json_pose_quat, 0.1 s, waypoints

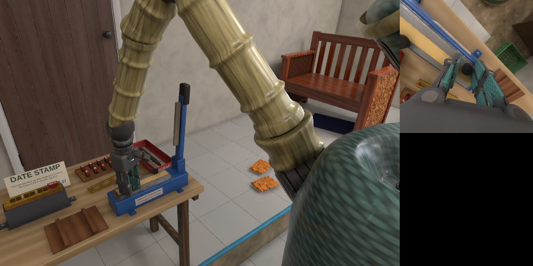R 518 -533 92, -1 -2 -100, 60 80 -2, 32. Base. Camera 415 259 695, -16 -87 -46, -98 18 0
{"arm": {"position": [0.518, -0.533, 0.092], "rotation": [0.003, -0.317, -0.948, 0.009], "gripper": 0.032}, "base": [0.000, 0.000, 0.000]}

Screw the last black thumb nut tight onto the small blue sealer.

{"arm": {"position": [0.518, -0.533, 0.091], "rotation": [0.004, 0.000, -1.000, 0.005]}, "base": [0.000, 0.000, -0.001]}
